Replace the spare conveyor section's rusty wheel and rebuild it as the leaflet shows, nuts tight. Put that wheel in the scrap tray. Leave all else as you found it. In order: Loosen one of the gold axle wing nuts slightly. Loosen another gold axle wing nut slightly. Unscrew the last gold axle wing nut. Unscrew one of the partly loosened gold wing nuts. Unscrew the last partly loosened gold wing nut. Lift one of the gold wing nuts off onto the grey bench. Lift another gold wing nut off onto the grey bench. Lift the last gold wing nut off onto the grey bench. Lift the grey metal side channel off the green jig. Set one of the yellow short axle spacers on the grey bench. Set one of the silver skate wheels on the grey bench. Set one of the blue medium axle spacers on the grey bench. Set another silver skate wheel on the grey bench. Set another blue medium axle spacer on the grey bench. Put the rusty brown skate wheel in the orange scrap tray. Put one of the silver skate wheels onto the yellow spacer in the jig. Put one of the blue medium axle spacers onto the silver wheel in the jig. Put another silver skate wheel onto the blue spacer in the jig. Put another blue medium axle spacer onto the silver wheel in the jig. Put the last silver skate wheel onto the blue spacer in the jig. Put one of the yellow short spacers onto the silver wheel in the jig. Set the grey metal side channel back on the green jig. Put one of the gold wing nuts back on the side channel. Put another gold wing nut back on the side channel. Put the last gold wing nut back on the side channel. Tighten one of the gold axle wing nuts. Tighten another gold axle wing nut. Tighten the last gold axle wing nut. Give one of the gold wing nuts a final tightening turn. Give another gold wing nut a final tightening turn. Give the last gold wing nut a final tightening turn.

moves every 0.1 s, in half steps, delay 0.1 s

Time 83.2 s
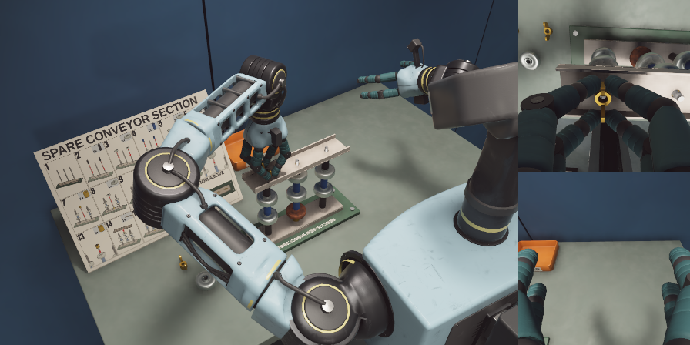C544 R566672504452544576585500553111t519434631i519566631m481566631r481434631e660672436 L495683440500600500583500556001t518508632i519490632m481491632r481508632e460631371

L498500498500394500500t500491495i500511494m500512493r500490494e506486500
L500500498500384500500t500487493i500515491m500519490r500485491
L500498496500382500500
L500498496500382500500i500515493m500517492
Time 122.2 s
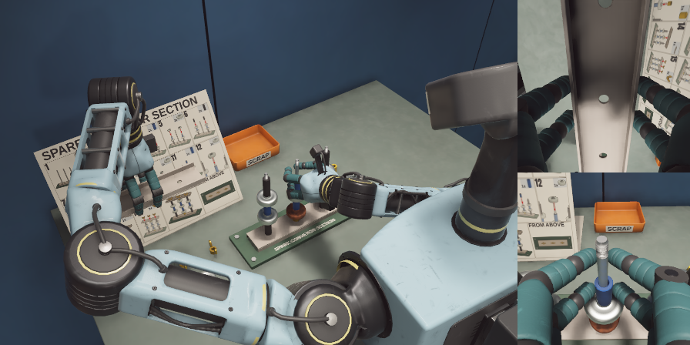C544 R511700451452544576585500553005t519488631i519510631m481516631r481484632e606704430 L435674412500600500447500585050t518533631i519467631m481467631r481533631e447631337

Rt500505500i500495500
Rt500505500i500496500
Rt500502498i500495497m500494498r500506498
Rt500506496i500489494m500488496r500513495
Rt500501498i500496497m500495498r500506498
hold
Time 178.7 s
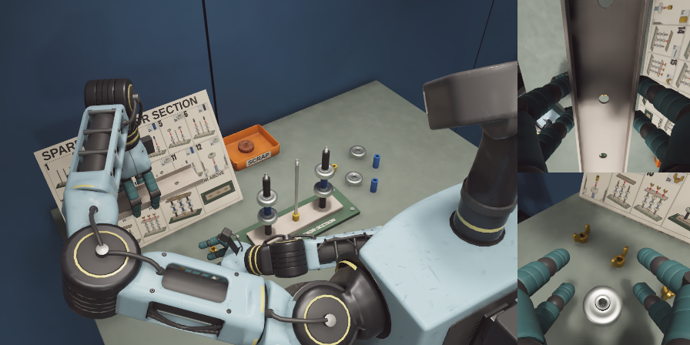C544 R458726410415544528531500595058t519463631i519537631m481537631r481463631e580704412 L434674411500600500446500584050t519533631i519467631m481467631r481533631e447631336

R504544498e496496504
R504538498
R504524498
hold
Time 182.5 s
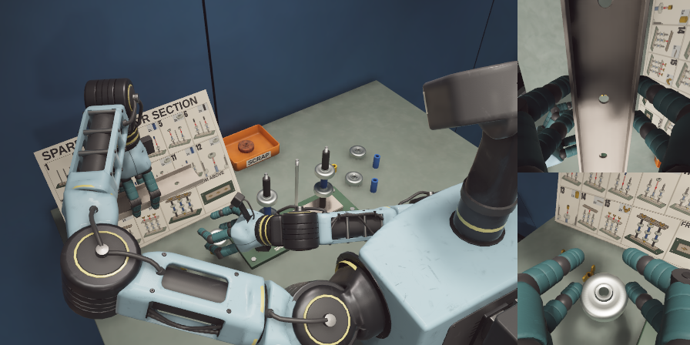C544 R467705420420544542546500589032t519475631i519524631m481529632r481472632e582701419 L434674411500600500446500584050t519533631i519467631m481467631r481533631e447631336

R551388553500532500500m500482495r500518495e481474515
R551390551500534500500m500481495r500519495e473470512
R553396551502534500500e473470512
R565404554502530500500m500480494r500520494e485474517
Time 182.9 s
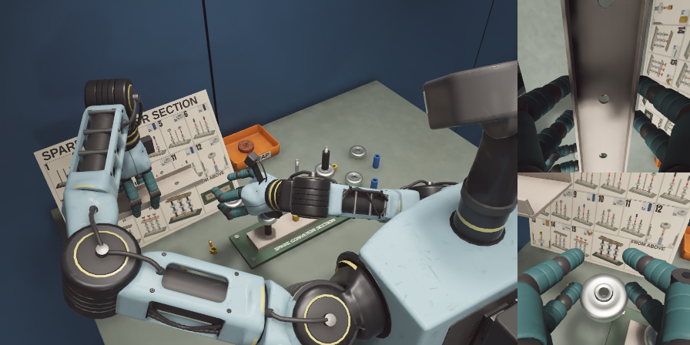C544 R476686429429544555562500579032t519475631i519524631m481528632r481472632e580698422 L434674411500600500446500584050t519533631i519467631m481467631r481533631e447631336

R579418559502526500500m500479494r500521494e505482524
R597438564500526500500e524492529
R608462566500526500500m500478493r500522493e540504530
R612490565500530500500r500523493e555516527
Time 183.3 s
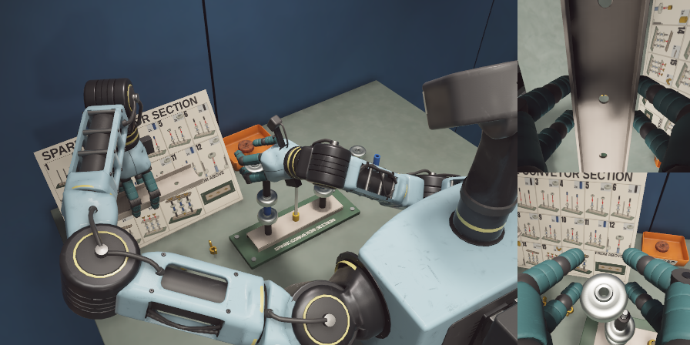C544 R490673440439544566573500568032t519475631i519524631m481528632r481472632e580694426 L434674411500600500446500584050t519533631i519467631m481467631r481533631e447631336

R607510560502530500500m500477493e561522522
R591522549500526500500m500476492r500524492e557522515
R568520536500520500500
R541514518m500475492r500525492
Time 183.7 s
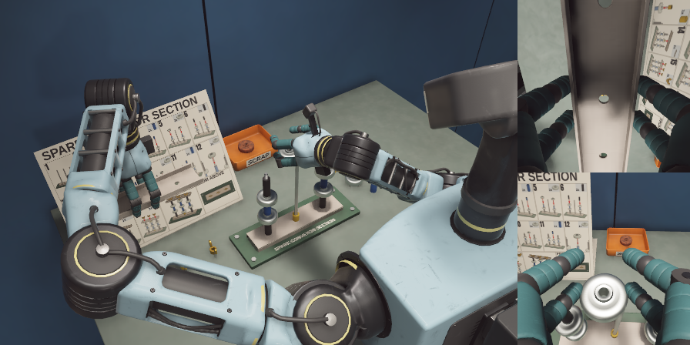C544 R506674449448544574582501557032t519475631i519524631m481528632r481472632e590698430 L434674411500600500446500584050t519533631i519467631m481467631r481533631e447631336

hold
Rm500474491r500526491
Rr500527491
Rm500473491
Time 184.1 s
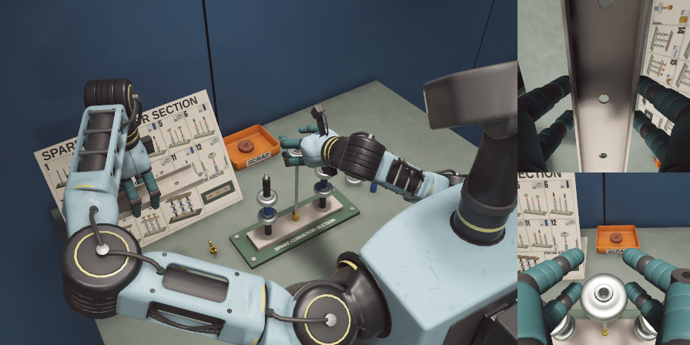C544 R511676452452544576585500553032t519475631i519524631m481528632r481472632e594699430 L434674411500600500446500584050t519533631i519467631m481467631r481533631e447631336

Rm500472490r500528490
R502502502
R502506502m500471490r500529490
R502508502m500471489r500530489
R504508500m500470489
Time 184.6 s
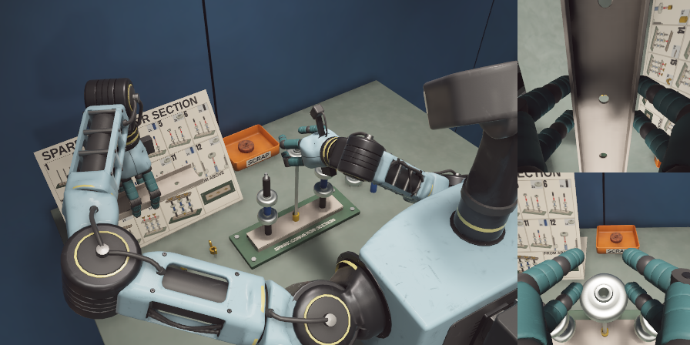C544 R511676452452544576585500553032t519475631i519524631m481528632r481472632e594699430 L434674411500600500446500584050t519533631i519467631m481467631r481533631e447631336

R504510498r500531489
R504510498m500469488r500531488
R504510498r500532488
R504510498m500468488r500532487
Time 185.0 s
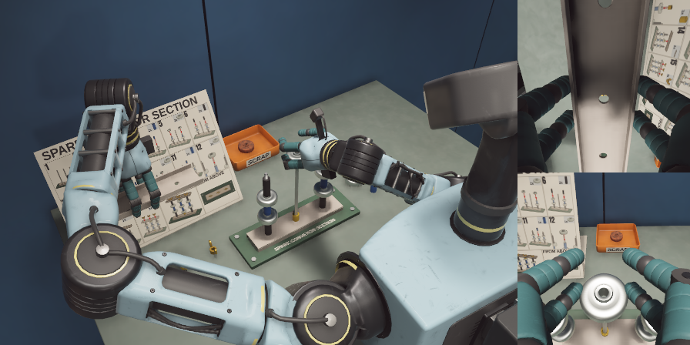C544 R511679452452544576585500553032t519475631i519524631m481528631r481472632e595700430 L434674411500600500446500584050t519533631i519467631m481467631r481533631e447631336

R504512498r500533487
R504512498m500467487
R504512500r500534486
R504512500m500466487
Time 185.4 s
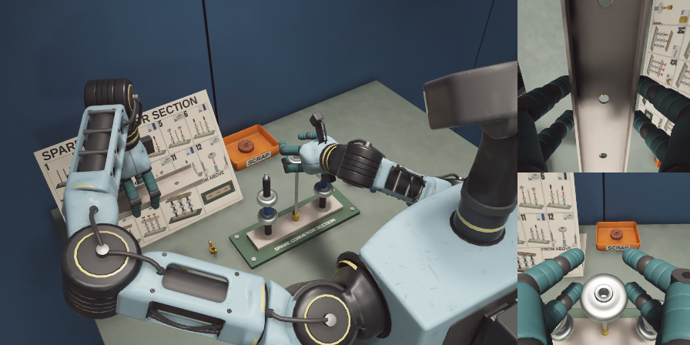C544 R511681452452544576585500553032t519475631i519524631m481528631r481472631e596701429 L434674411500600500446500584050t519533631i519467631m481467631r481533631e447631336

R502512498m500466486r500535486
R502510498m500465486r500535485
Rr500536485
R504502498m500464485
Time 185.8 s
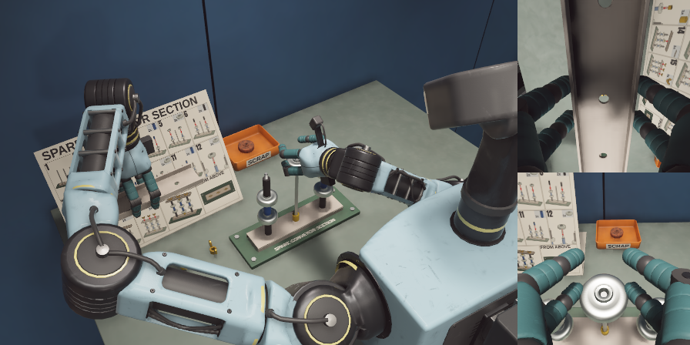C544 R510683452452544576585500553032t519475631i519524631m481528631r481472631e597702429 L434674411500600500446500584050t519533631i519467631m481467631r481533631e447631336

Rr500537484
hold
Rm500463484r500538484
R504508500r500538483
R504528498m500462484r500539483
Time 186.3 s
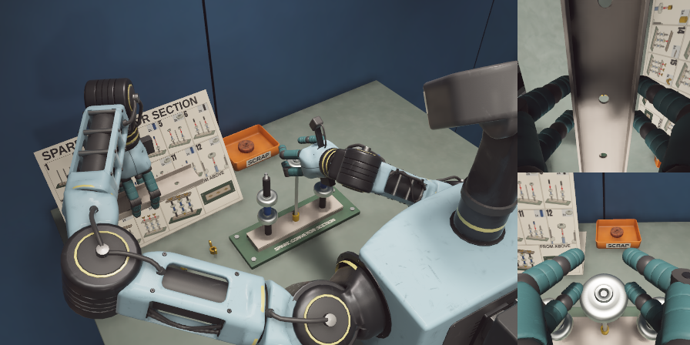C544 R510683452452544576585500553032t519475631i519524631m481528631r481472631e598702429 L434674411500600500446500584050t519533631i519467631m481467631r481533631e447631336

R504552498m500462483r500539482e526512496
R504570498m500461483
R504582500r500540482
R504586500m500460482
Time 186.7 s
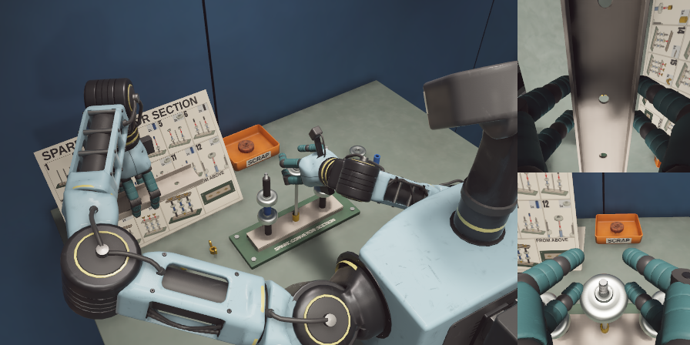C544 R510691452452544576585500553032t519475631i519524631m481528631r481472631e601704428 L434674411500600500446500584050t519533631i519467631m481467631r481533631e447631336

R504588498e535518486
R504588498m500460481r500540481e531514488
R504586498e527516482
R504582498e524526465
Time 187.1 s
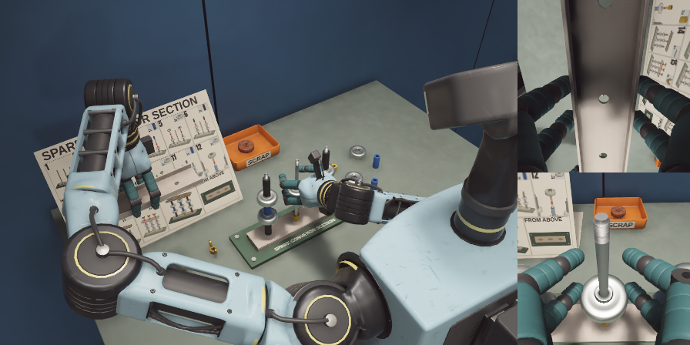C544 R510707452452544576585500553032t519475631i519524631m481527631r481472631e608708425 L434674411500600500446500584050t519533631i519467631m481467631r481533631e447631336

R504572498e518526461
R504554498e512520467
R504534498e507512476 Lt499481496i501530491m501530491r501469489
hold
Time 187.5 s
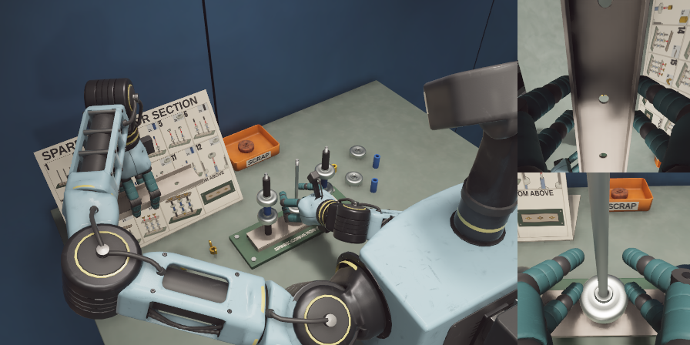C544 R511720452452544576585500553032t519475631i519524631m481527631r481472631e611712419 L434673411500600500446500584050t519533631i519467631m481467631r481533631e447631336

hold
hold
hold
Rt500490500i500510500m500468486r500532486
Rt500488500i500513500m500472488r500528488
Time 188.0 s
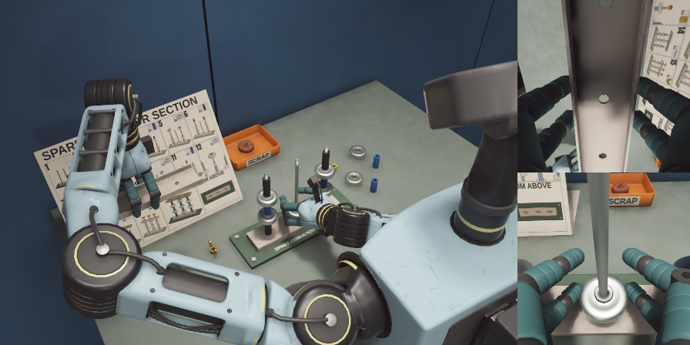C544 R511722452452544576585500553032t519475631i519524631m481527631r481472631e612713417 L434674411500600500446500584050t518533631i519467631m481467631r481533631e447631336

Rm500473489r500527489
Rm500475490r500525490
Rm500477491r500524491
Rt500499500m500478492r500523492
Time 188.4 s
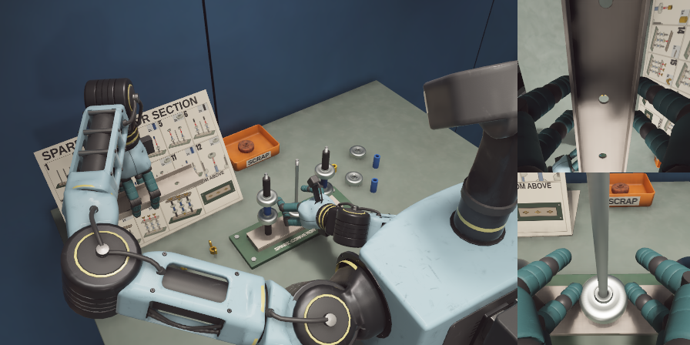C544 R511722452452544576585500553056t519464631i519536631m481528631r481472631e612713417 L434674411500600500446500584050t518533631i519467631m481467631r481533631e447631336

Rm500480492r500521492
Rm500481493r500520493
Rm500483494r500518494
Rm500485496r500517495
Rm500486496r500515495
Rm500488497r500514496
Rm500489498r500512497
Rm500491498r500511497
Rm500493499r500509498
Rm500494499r500508498
Rm500496500r500506499
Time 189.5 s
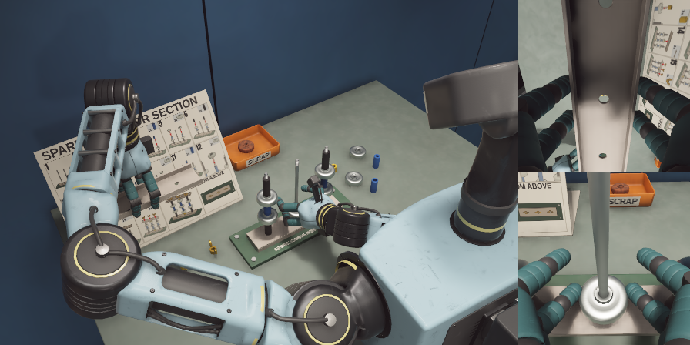C544 R510722452452544576585500553057t519463631i519537631m481529630r481471630e612713417 L434674411500600500446500584050t518533631i519467631m481467631r481533631e447631336

Rm500497500r500505499
Rm500498500r500503500
Rm500499500r500502500
Rm500501500r500501500
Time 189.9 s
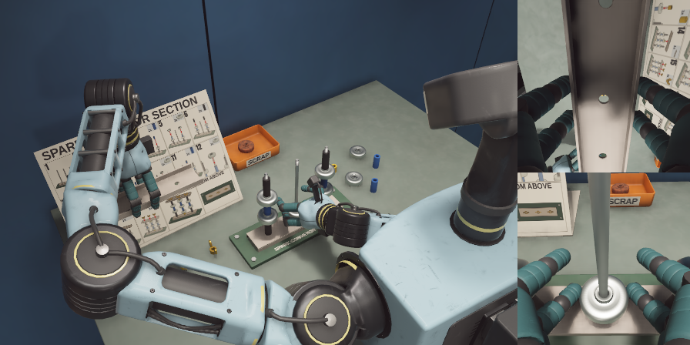C544 R511722452452544576585500553057t519463631i519537631m481530631r481470630e612713417 L434674411500600500446500584050t518533631i519467631m481467631r481533631e447631336

Rm500502500r500499500
Rm500503500r500498500
Rm500504500r500497500
R504494498m500505501r500496501
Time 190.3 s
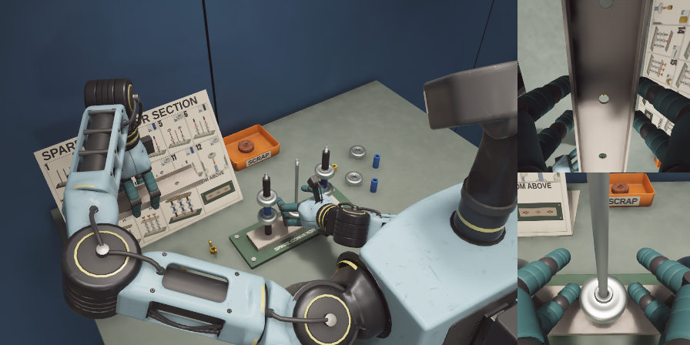C544 R511722452452544576585500553057t519463631i519537631m481531631r481469630e612713417 L434674411500600500446500584050t518533631i519467631m481467631r481533631e447631336

R504484498r500495501
R504472498m500503500
R502466500m500502500r500497500
R502468500
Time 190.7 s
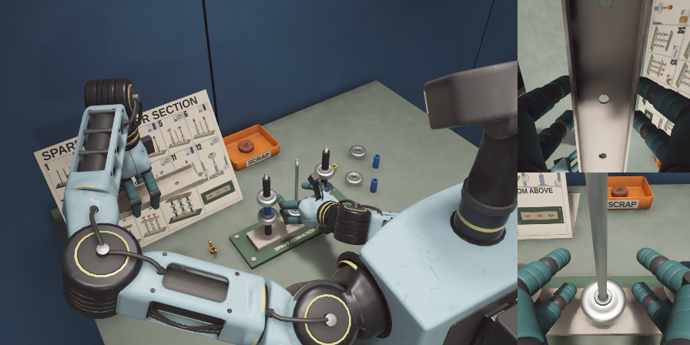C544 R511719452452544576585500553057t519463631i519537631m481536631r481464631e612713417 L434674411500600500446500584050t518533631i519467631m481467631r481533631e447631336

R502480498
R504490498
hold
hold
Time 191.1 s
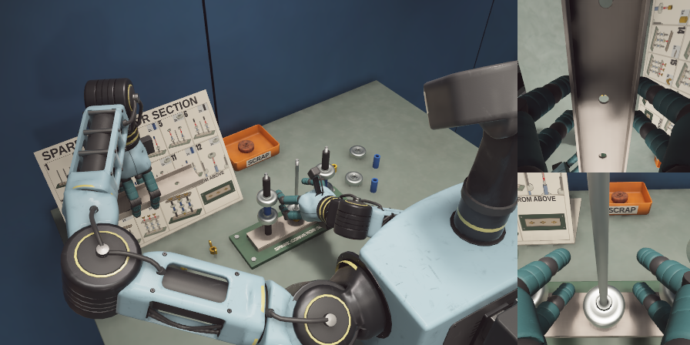C544 R511716452452544576585500553057t519463631i519537631m481537631r481463631e611713418 L434674411500600500446500584050t518533631i519467631m481467631r481533631e447631336

hold
R502474500t500509500i500490500m500491500r500510500
R502448500t500512500i500488500m500488500r500512500e481492513
R502416498t500512500i500488500m500488500r500512500e469486518
R502400498t500504499i500494499m500494499r500506499e461482522
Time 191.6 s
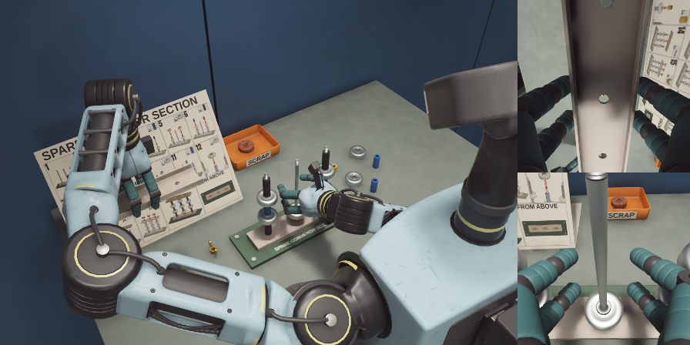C544 R511711452452544576585500553040t519472631i519529631m481529631r481471631e610712419 L434674411500600500446500584050t518533631i519467631m481467631r481533631e447631336

R502390498t500513496i500481494m500481494r500519494e453478521
R504388500t500505499i500493499m500493499r500506499e447474521
R504388498t500511497i500485495m500485495r500515495e443470521
R504390500t500495502i500507503m500507503r500493503e441466521
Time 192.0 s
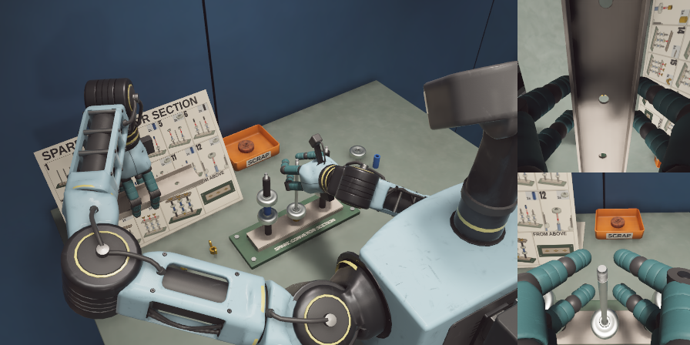C544 R511692452452544576585500553018t519482629i519516629m481516629r481484629e602709422 L434674411500600500446500584050t518533631i519467631m481467631r481533631e447631336

R512404505e453468519
R523422511e473474520
R547450525m500505501
R568472540i500502500
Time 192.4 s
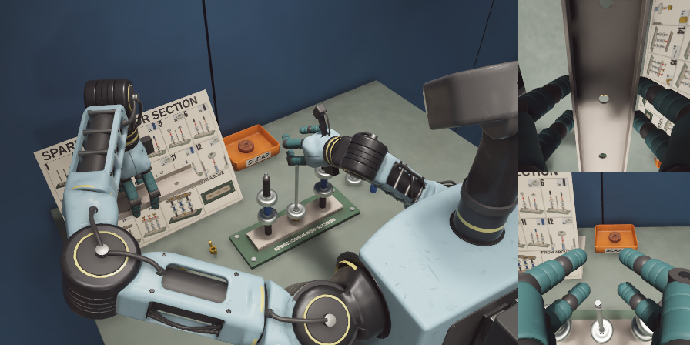C544 R512677453452544576585500553027t519478631i519521631m481521631r481479631e594703426 L434674411500600500446500584050t518533631i519467631m481467631r481533631e447631336

R591490555
R604498566e593512515
R610508570e608512508
R608520572e616510499
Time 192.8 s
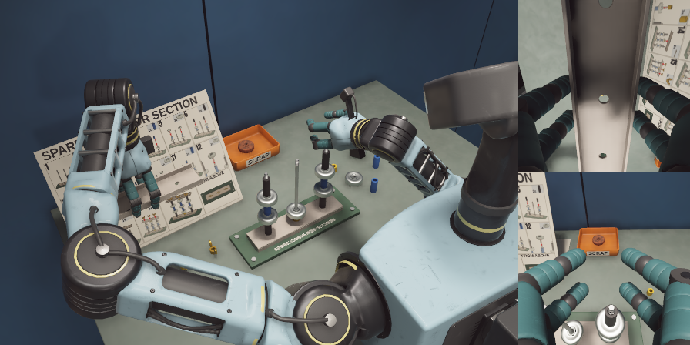C544 R526674462452544576584501554030t519477631i519523631m481523631r481477631e605705428 L434674411500600500446500584050t518533631i519467631m481467631r481533631e447631336

R596544572e619514481
R582566571e618512467
R572584568e613508456
R566592568e603500454
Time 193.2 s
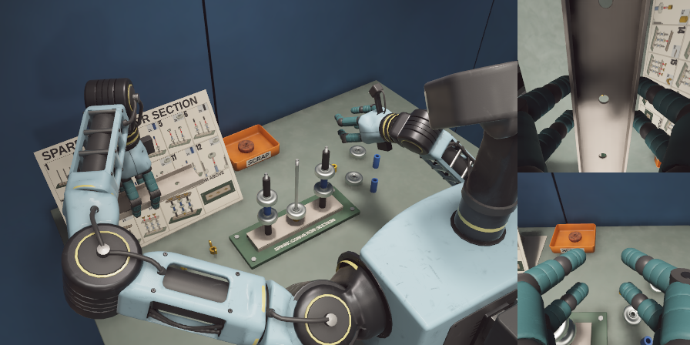C544 R542681475452544576584501554030t519477631i519523631m481523631r481477631e626707426 L434674411500600500446500584050t518533631i519467631m481467631r481533631e447631336

R564596566e593496455
R564598566502502500500e579490458
R564598566e566488464
R564598566e554486471
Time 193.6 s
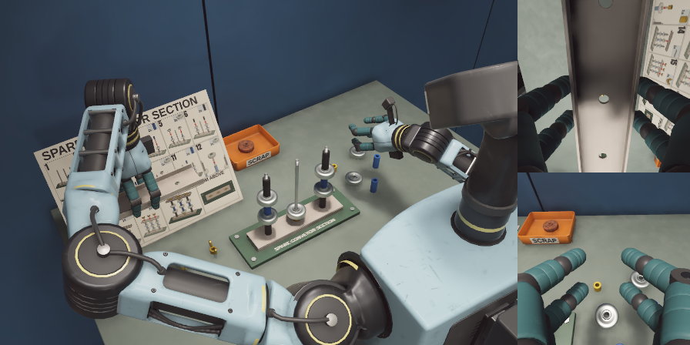C544 R554699489452544576585500553030t519477631i519523631m481523631r481477631e643707418 L434674411500600500446500584050t518533631i519467631m481467631r481533631e447631336

R562598566e541486478
R560596566
R553582555
R542564542
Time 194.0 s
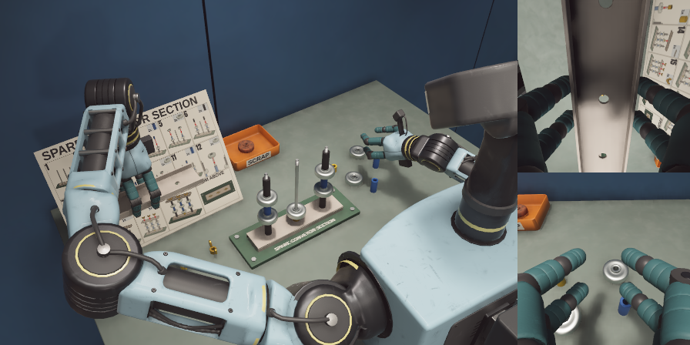C544 R564714499452544576585500553030t519477631i519523631m481523631r481477631e652704414 L435673411500600500446500584050t518533631i519467631m481467631r481533631e447631336

R527538524
R513516511
hold
hold
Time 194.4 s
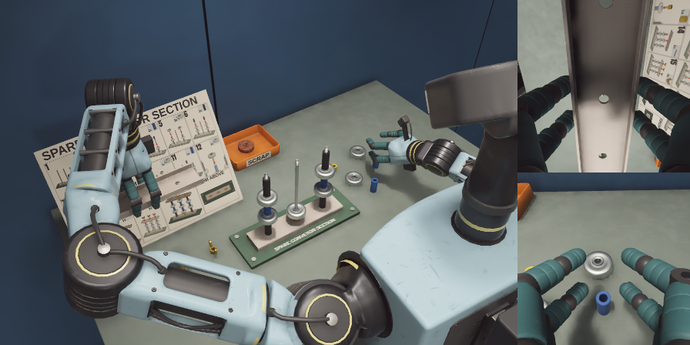C544 R569723505452544576585500553030t519477631i519523631m481523631r481477631e653703413 L435673411500600500446500584050t518533631i519467631m481467631r481533631e447631336

R502500498
R502502498
R502518496
R500534496
R500544496
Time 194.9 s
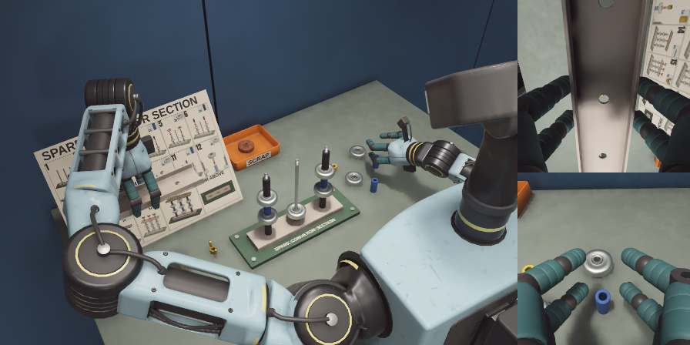C544 R569725505452544576585500553030t519477631i519523631m481523631r481477631e653704413 L435673411500600500446500584050t518533631i519467631m481467631r481533631e447631336

R502542496
R502530496
hold
hold
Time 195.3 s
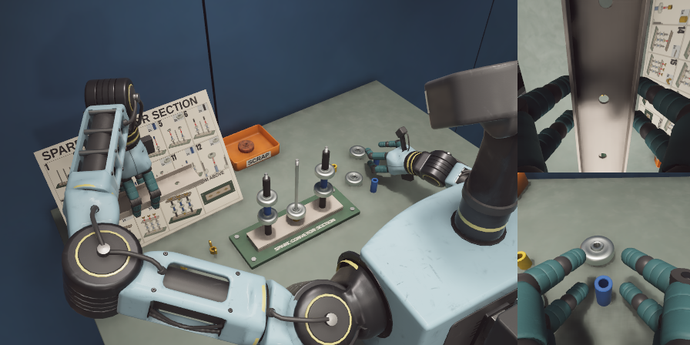C544 R569732505452544576585500553030t519477631i519523631m481523631r481477631e651706410 L435673411500600500446500584050t518533631i519467631m481467631r481533631e447631336

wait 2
Rt500505500i500495500m500495500r500506500
hold
Rt500505500i500495500m500495500r500506500
Rt500505500i500495500m500495500r500506500
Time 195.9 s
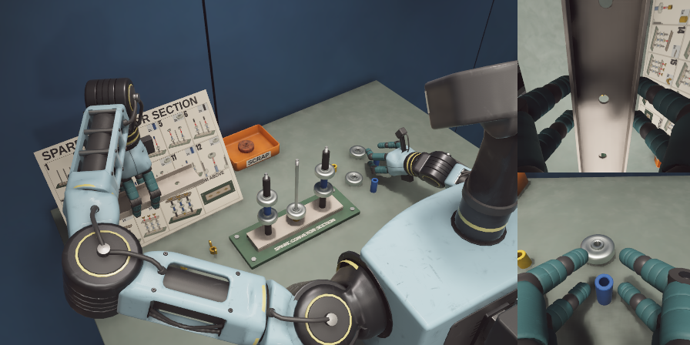C544 R569732505452544576585500553024t519480631i519520631m481520631r481480631e651706410 L435673411500600500446500584050t518533631i519467631m481467631r481533631e447631336

Rt500505500i500495500m500495500r500506500
Rt500505500i500495500m500495500r500506500
Rt500505500i500495500m500498500r500503500
Rt500505500i500495500m500500499r500501499
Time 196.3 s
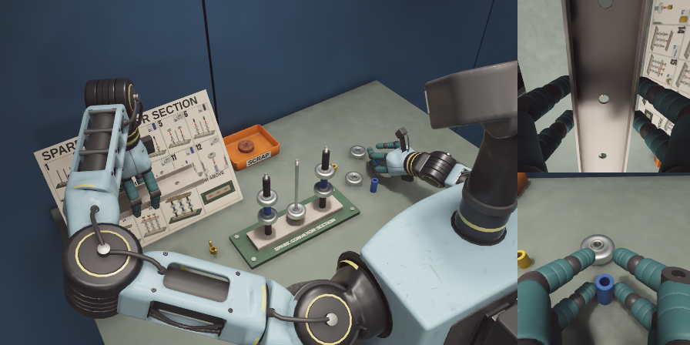C544 R569732505452544576585500553012t519486631i519515631m481516631r481486632e651706410 L435673411500600500446500584050t518533631i519467631m481467631r481533631e447631336

Rt500505500i500495500m500500499
Rt500505500i500495500
Rt500505500i500495500
Rt500504500i500495500
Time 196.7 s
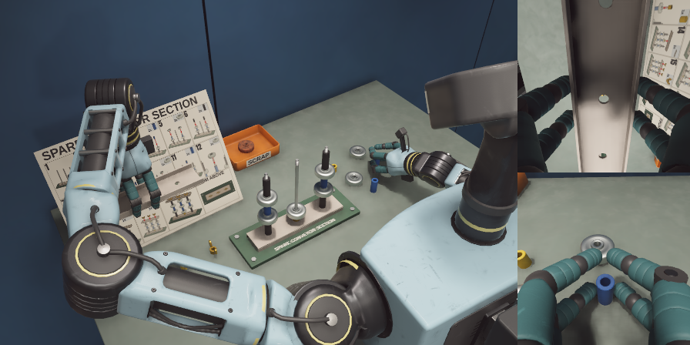C544 R569732505452544576585500553003t519491631i519510631m481517631r481486631e651706410 L435673411500600500446500584050t518533631i519467631m481467631r481533631e447631336

Rt500501499i500498499m500497499r500504499
Rt500505497i500492496m500490497r500510497
Rt500502498i500496497m500495498r500506498
hold
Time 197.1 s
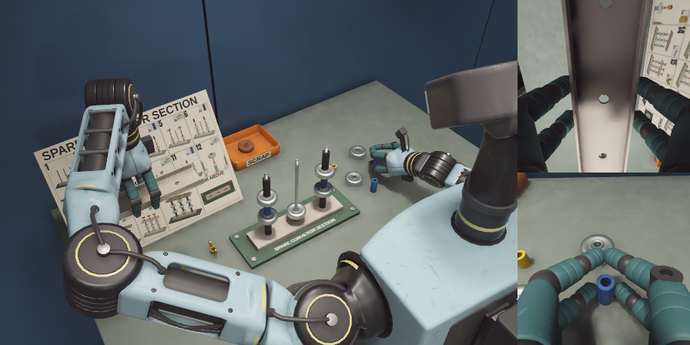C544 R569732505452544576585500553000t519494631i519507631m481517631r481487631e651706410 L435673411500600500446500584050t518533631i519467631m481467631r481533631e447631336

hold
Ri500497499
Rm500495499
hold
R502486500
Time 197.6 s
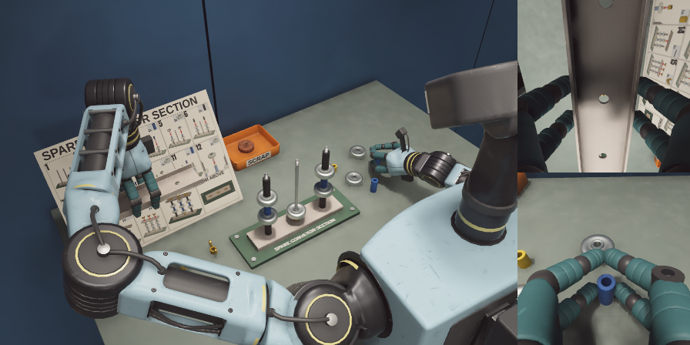C544 R569732505452544576585500553000t519494630i519507630m481517631r481488631e651706410 L435673411500600500446500584050t518533631i519467631m481467631r481533631e447631336

R502466498e511486517
R496444492
R487430481
R472420468
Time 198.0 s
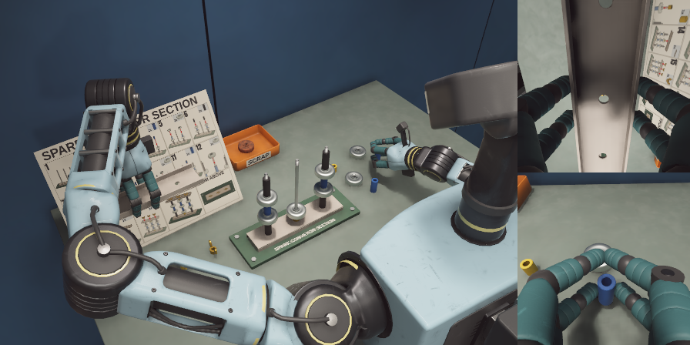C544 R568726504452544576585500553000t519494630i519507631m481517631r481488631e653705411 L435674411500600500446500584050t518533631i519467631m481467631r481533631e447631336

R457414453
R443412441e469510516
R440412434
R438410434
